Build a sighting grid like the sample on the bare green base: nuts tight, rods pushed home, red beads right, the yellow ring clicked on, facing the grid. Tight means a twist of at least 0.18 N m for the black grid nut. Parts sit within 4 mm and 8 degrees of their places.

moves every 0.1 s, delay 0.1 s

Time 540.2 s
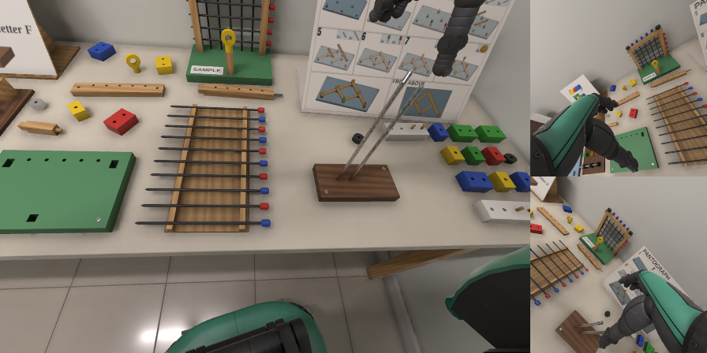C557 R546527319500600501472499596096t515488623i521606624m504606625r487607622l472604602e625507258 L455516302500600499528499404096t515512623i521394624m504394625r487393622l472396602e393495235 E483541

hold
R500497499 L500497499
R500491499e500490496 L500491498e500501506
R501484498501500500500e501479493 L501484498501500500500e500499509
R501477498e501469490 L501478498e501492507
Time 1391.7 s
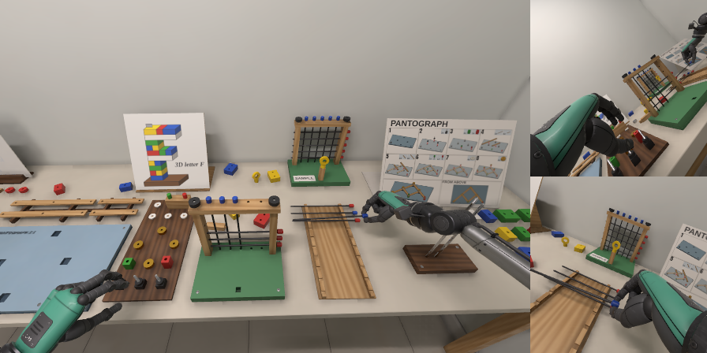C540 R578626361465591523496474597001t516535624i516558626m507544567r490542560l479540554e617577245 L427620300534566567469575442036t519484626i521433626m504433625r491467568l480467562e441594185 E500535

R489445505506494495500
R488445505506494495500
R488445506506494495500
R488444505506494495500
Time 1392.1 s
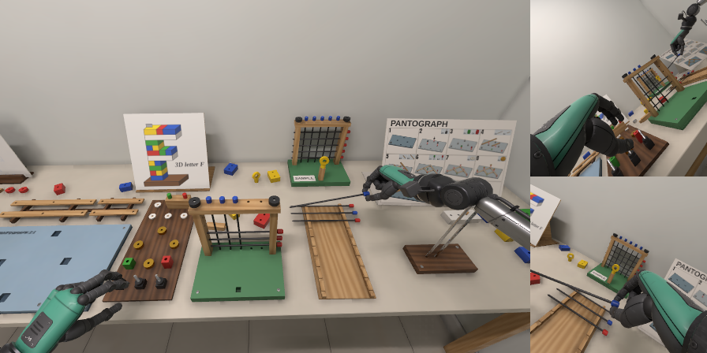C540 R574604363469591528486467593001t516535624i516558626m507544567r490542560l479540554e620571247 L427620300534566567469575442036t519484626i521433626m504433625r491467568l480467562e441594185 E500535

R489445505506494496500
R489445505506494496500
R488445505505494496500
R488444505506494495500
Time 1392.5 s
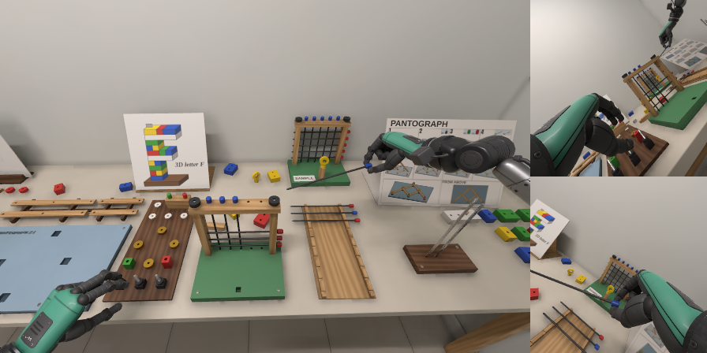C540 R569581365473591533476461589001t516535624i516558626m507544567r490542560l479540554e621567251 L427620300534566567469575442036t519484626i521433626m504433625r491467568l480467562e441594185 E500535

R487444505506494495500
R487445505506494495500e495488522
R486446505506493495500e493487524
R484447504507492494500
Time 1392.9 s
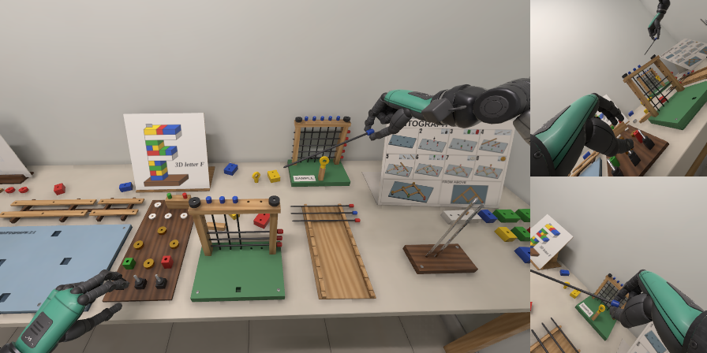C540 R564559367477590538465456583001t516535624i516558626m507544567r490542560l479540554e619562259 L427620300534566567469575442036t519484626i521433626m504433625r491467568l480467562e441594185 E500535

R479449502509491493500
R474454500511490492500
R470462498512489491500
R468470496512488490500
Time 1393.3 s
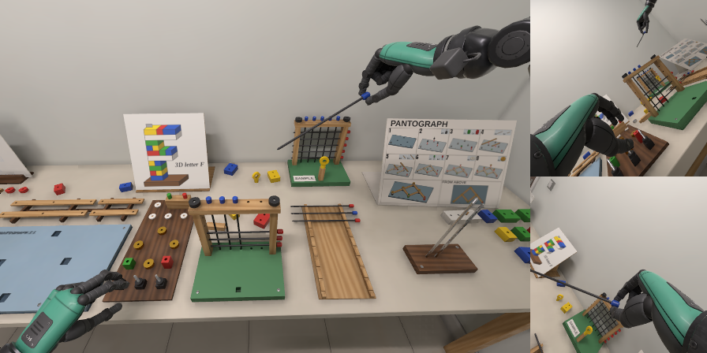C540 R555539368481586547450450571001t516535624i516558626m507544567r490542560l479540554e615558270 L427620300534566567469575442036t519484626i521433626m504433625r491467568l480467562e441594185 E500535

R467479495512488490500t500506498i501493498
R467485494512488490500
R466492492512488491500
R466497491512488491500i501494498
